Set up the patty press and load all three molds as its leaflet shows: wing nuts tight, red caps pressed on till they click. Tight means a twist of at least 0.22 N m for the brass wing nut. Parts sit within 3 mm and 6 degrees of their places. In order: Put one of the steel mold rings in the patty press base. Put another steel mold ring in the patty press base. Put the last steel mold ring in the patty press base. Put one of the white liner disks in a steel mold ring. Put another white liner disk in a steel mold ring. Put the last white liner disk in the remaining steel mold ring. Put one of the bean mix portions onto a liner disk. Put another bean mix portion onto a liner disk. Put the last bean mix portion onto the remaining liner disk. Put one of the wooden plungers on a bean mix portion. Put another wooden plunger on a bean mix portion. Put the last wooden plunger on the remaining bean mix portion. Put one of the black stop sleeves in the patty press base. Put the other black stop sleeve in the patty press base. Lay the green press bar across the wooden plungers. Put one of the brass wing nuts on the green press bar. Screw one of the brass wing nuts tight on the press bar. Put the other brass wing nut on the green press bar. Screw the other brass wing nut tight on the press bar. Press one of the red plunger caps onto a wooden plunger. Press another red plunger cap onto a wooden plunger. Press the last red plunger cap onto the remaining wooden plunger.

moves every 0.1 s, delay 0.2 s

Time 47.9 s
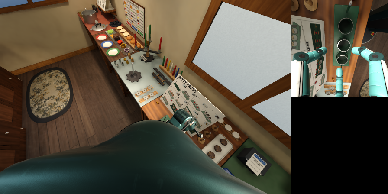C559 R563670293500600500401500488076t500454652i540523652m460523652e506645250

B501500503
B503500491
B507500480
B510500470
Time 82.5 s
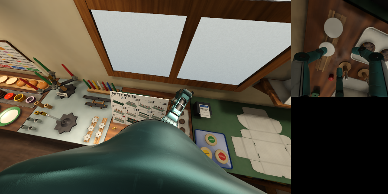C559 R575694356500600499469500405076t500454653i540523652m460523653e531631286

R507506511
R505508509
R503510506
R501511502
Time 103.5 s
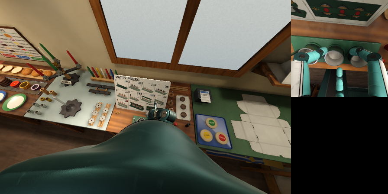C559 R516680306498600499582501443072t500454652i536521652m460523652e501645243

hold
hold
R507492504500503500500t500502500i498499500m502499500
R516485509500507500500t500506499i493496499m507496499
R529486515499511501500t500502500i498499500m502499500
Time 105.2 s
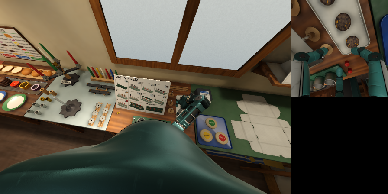C559 R572677330492599493534497406072t500456652i538522652m462522652e532636273

R516512519499504499500
R508506511
hold
hold
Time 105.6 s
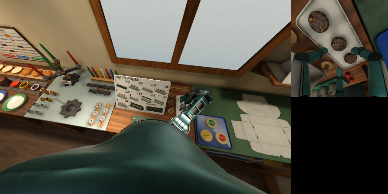C559 R581684339491599491525493403072t500456652i538522652m462522652e542627282

hold
R499501500500501500500
hold
R500500500500500500500
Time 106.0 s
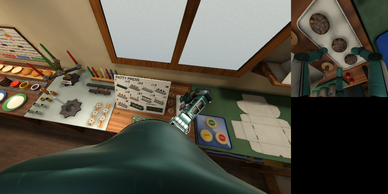C559 R582684340491599491525494403072t500456652i538522652m462522652e542626283

hold
R500501500
R500505501
R501510502
R501513501
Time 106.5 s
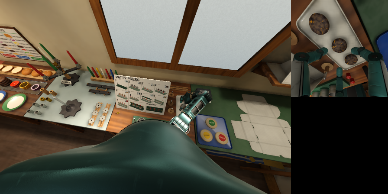C559 R582684340491599491525494403072t500456652i538522652m462522652e542627283

R500514500
R500512500
R500509500
hold
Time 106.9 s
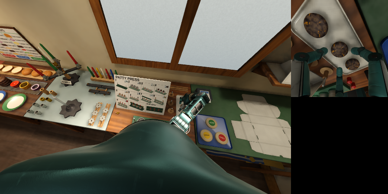C559 R582691340491599491525494403072t500456652i538522652m462522652e543626284

R500501500
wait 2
Rt500502500i498499500m502499500
Rt500508500i493496500m507496500
Rt500512500i490494500m510494500
Rt500501500i498499500m501499500
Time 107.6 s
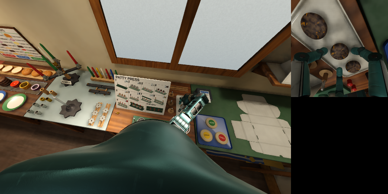C559 R582692340491599491525494403070t500457652i537522652m463522652e543626284

Rt500504499i493496498m506497499
Rt500507498i490494497m509495498
R499498499t500510498i488493497m512493497
R494488496t500509498
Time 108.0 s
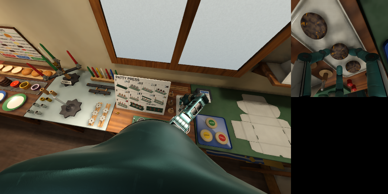C559 R582692340491599491525494403055t500463652i530518652m470517652e543626284

R488478491500501500500t500510498i489494497
R478472483500503500500
R468471476500504500500t500509498
R464472472500504500500
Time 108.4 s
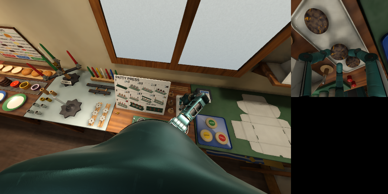C559 R579687338491599492524494403045t500465652i529517652m480512649e540629281

R463473471499504501500
R462476471499504501500
R461480470499504501500
R460482469499505501500
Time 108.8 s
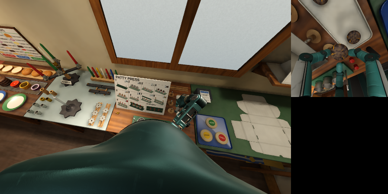C559 R565674327492599493518495402045t500465652i530517652m480511649e528638271

R459483469499505501500
R458486468499505501500
R459492468499504501500
R464508472499504501500
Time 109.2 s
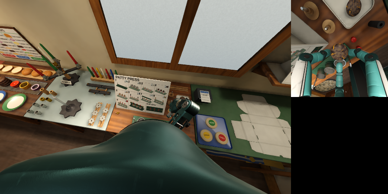C559 R547666314491599494511495401045t500465652i530517652m480511649e516643260

R469522476499504501500
R479527484
R488525491
R495515496
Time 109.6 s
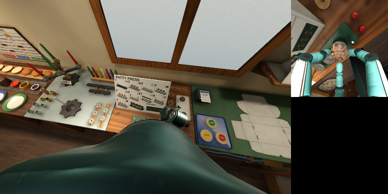C559 R530670300490599493504494400045t500465652i529517652m480511649e499645242

R499505499
hold
hold
R500500500500501500500
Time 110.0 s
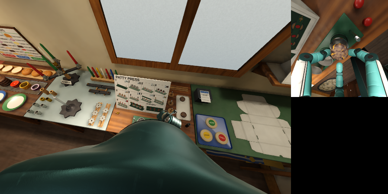C559 R528675298490599493505493400045t500465652i530517652m480511649e496644239

hold
hold
R501505501
R502509502
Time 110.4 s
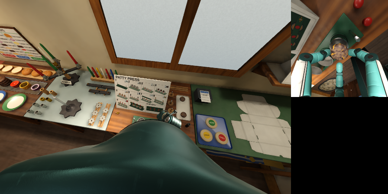C559 R528675299490599493504493400045t500465652i529517652m480511649e496644239

R501510502
R500508501
hold
hold
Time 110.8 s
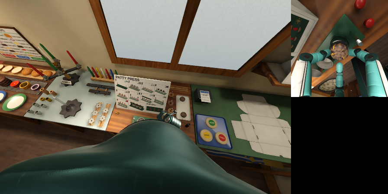C559 R528678299490599493504493400045t500465652i529517652m480511649e496644238

R500500500
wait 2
Rt500504499i494497499
Rt500501500i499500500
Rt500499500i501500500m499501500
Rt500499500i502501500m498501500
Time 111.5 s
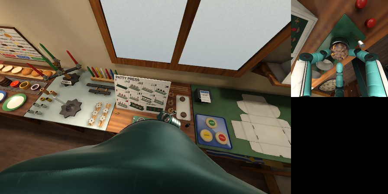C559 R528679299490599493504493400045t500465652i530517652m480511649e495644238

Rt500498499i502501500m497502500
Rt500498499i503502500m497502500
Rt500492500i508505500m487507502
Ri510506500m486508503
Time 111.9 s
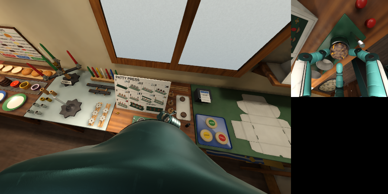C559 R528679299490599493504493400049t500462653i531518652m479512649e496644238

Rt500496500i506503500m488507502
Ri501501500m493504501
hold
Rm498501501
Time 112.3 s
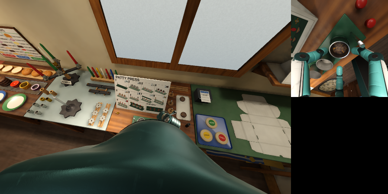C559 R528679299490599493504493400070t500455652i539523652m466520652e495644238

hold
hold
R509493497
R520486495500499501500
R534487492499499502500
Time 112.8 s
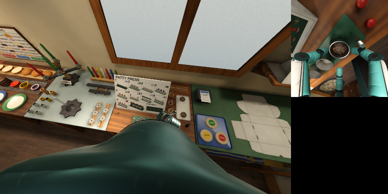C559 R530678299490599493504494400072t500456652i539522652m462522653e496644239

R545492491498498502500
R551495495498498502500
R551496501498498502500
R549498510498498502500
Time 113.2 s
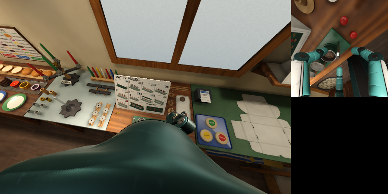C559 R545674296487599492506493400072t500456652i539522652m462522653e503645247

R545499521498498502500
R539500531498498502500
R533503538498499502500
R527512540498499501500
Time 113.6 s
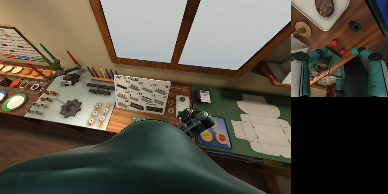C559 R566673302483598489509490401072t500456652i539522652m462522653e522642259

R520519537499499501500
R513521529500499501500
R509519520
R504511510
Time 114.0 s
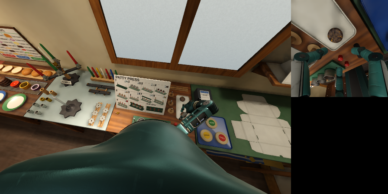C559 R577680319480597485512487402072t500456652i539522652m462522653e538633272

R500504503
hold
hold
R500500500
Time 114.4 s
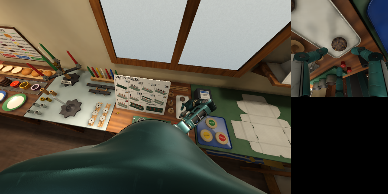C559 R578683322480597486512488401072t500456652i539522652m462522653e539632274

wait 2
R500505501
R501511501
R501514501
R500514501
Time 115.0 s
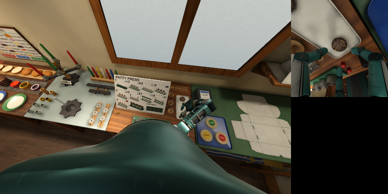C559 R578684322480597486512488401072t500456652i539522652m462522653e539632274

R500512501
R500509500
hold
hold
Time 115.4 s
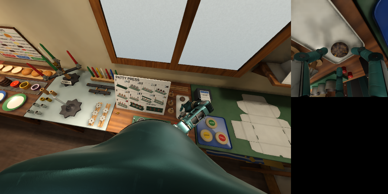C559 R579690323480597486512488401072t500456652i539522652m462522653e539632274

hold
Rt500505500i495497500m505497500
Rt500511500i491495500m510494500
Rt500511500i490494500
Rt500502500i496498500m504498499
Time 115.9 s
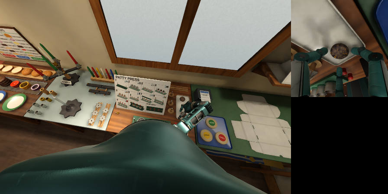C559 R579691323480597486512488401067t500458652i536521652m464521653e539632274

Rt500505499i492495498m507496498
Rt500508497i489493496m510494496
R496495499
R489484497500499500500t500510498i489494497m507496498
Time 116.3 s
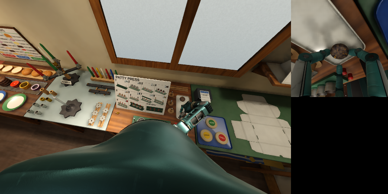C559 R579691323480597486512488401053t500464652i531518652m472516652e539632274

R478476494
R467472490500499500500
R459472487499498500500
R456474486499498501500
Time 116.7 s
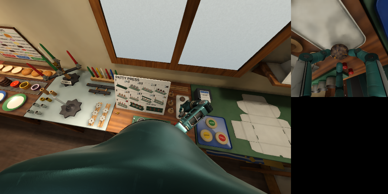C559 R571683321481597486513488402044t500466652i530517652m482511649e532637270

R455476486500498501500
R454477487500498501500
R453478486499498501500
R452480486499498501500
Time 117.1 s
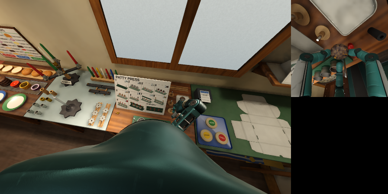C559 R555673315482597486515488402043t500466652i530517652m482510649e523641265

R451488486499498501500
R451500485499498501500
R452511485500498501500
R454518486500498501500
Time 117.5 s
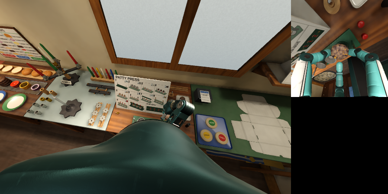C559 R534665309483597485518488402043t500466652i530517652m482510649e512644258

R461519488
R470516491500499501500
R481510494
R493504498
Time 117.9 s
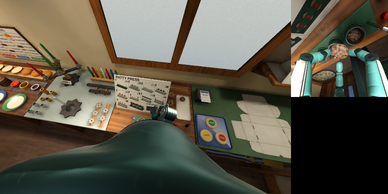C559 R514672303483597484521488403043t500466652i530517652m482510649e502645244

R499501500
R500500500
hold
hold
